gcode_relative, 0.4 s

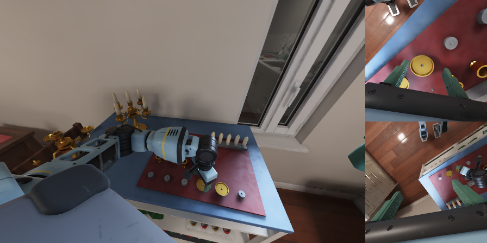R 335 -147 480, 0 0 -100, 0 100 0, 110. L 445 113 61, 0 1 -100, 56 83 0, 74. Base. Head 30 36. Camera 164 43 589, 70 40 -59, 50 -87 0

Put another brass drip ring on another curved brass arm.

T2 G91 G1 X1.3 Y-9.5 Z-10.3
